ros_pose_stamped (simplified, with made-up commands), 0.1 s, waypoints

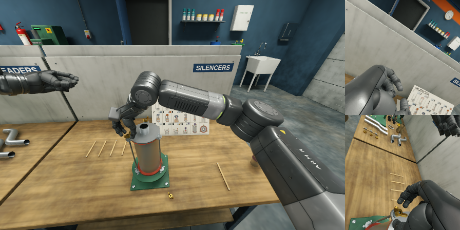R 455 133 312, 1 1 -100, 50 87 1, 31, tips 15 24 124, 24 70 125, 6 70 125, -10 41 63, -22 39 57. L 591 313 469, 32 -88 -34, -94 -34 0, 7, tips 18 -31 107, 18 -63 108, 7 -44 74, -10 -40 66, -22 -39 59. Base. Head -5 31. Camera 108 -5 628, 82 -8 -56, -9 -100 1
right_pose: {position: {x: 0.4549, y: 0.1335, z: 0.3125}, orientation: {x: 0.259, y: 0.966, z: 0.004, w: 0.004}}
right_gripper: {position: 0.0311}
right_thumb: {thumb_x: 0.0146, thumb_y: 0.0240, thumb_z: 0.1243}
right_index: {index_x: 0.0235, index_y: 0.0701, index_z: 0.1252}
right_middle: {middle_x: 0.0063, middle_y: 0.0700, middle_z: 0.1250}
right_ring: {ring_x: -0.0097, ring_y: 0.0411, ring_z: 0.0631}
right_little: {little_x: -0.0219, little_y: 0.0395, little_z: 0.0571}
left_pose: {position: {x: 0.5911, y: 0.3126, z: 0.4692}, orientation: {x: 0.671, y: -0.470, z: 0.469, w: 0.329}}
left_gripper: {position: 0.0073}
left_thumb: {thumb_x: 0.0177, thumb_y: -0.0312, thumb_z: 0.1066}
left_index: {index_x: 0.0183, index_y: -0.0631, index_z: 0.1083}
left_middle: {middle_x: 0.0066, middle_y: -0.0440, middle_z: 0.0739}
left_ring: {ring_x: -0.0097, ring_y: -0.0400, ring_z: 0.0661}
left_little: {little_x: -0.0216, little_y: -0.0394, little_z: 0.0593}
base: {forward: 0.0000, left: 0.0000, turn_left: 0.000}
head: {pan: -0.087, tilt: 0.547}

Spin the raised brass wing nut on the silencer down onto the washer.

right_pose: {position: {x: 0.4533, y: 0.1381, z: 0.3153}, orientation: {x: 0.259, y: 0.966, z: 0.004, w: 0.005}}
right_gripper: {position: 0.0316}
right_thumb: {thumb_x: 0.0148, thumb_y: 0.0241, thumb_z: 0.1243}
right_index: {index_x: 0.0236, index_y: 0.0705, index_z: 0.1252}
right_middle: {middle_x: 0.0063, middle_y: 0.0699, middle_z: 0.1250}
right_ring: {ring_x: -0.0097, ring_y: 0.0411, ring_z: 0.0651}
right_little: {little_x: -0.0209, little_y: 0.0395, little_z: 0.0587}
left_pose: {position: {x: 0.5910, y: 0.3127, z: 0.4692}, orientation: {x: 0.672, y: -0.472, z: 0.468, w: 0.327}}
left_gripper: {position: 0.0074}
left_thumb: {thumb_x: 0.0180, thumb_y: -0.0302, thumb_z: 0.1058}
left_index: {index_x: 0.0190, index_y: -0.0635, index_z: 0.1085}
left_middle: {middle_x: 0.0066, middle_y: -0.0440, middle_z: 0.0740}
left_ring: {ring_x: -0.0097, ring_y: -0.0400, ring_z: 0.0656}
left_little: {little_x: -0.0214, little_y: -0.0395, little_z: 0.0593}
base: {forward: 0.0000, left: 0.0001, turn_left: 0.000}
head: {pan: -0.071, tilt: 0.547}
